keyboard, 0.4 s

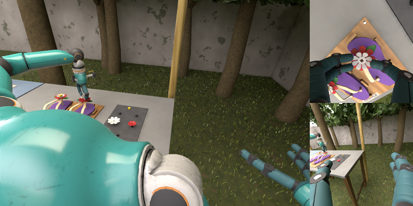R 301 295 289, -20 7 98, 98 8 19, 126, tips 0 -75 146, 12 74 147, -12 74 147. L -367 463 830, 2 100 4, 58 2 -81, 32, tips 0 26 130, 12 -23 131, -12 -24 131. Base. Camera 551, 3 50 86, 100 -6 0

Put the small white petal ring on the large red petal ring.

L> a2 f1 s2 k1 q1 j1 x15
